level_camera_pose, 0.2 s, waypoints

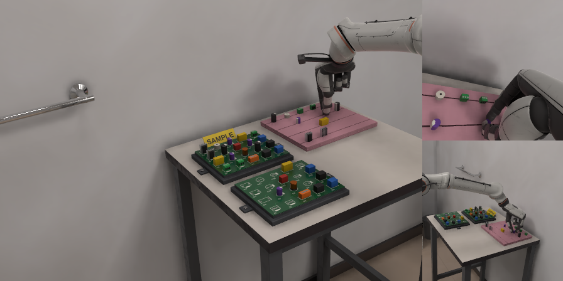R 297 614 1428, 0 100 5, 1 -5 100, 0, tips 21 52 176, 23 80 178, 9 63 91, -14 59 80, -31 59 73. Base. Camera 654, -4 44 90, 100 8 0
R574654607500600505501495600000t500500500i500500500m500500500r500500500l500500500 B500500500

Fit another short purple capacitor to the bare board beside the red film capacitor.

Rt501511497i502488496m500501498r500501500l500501499
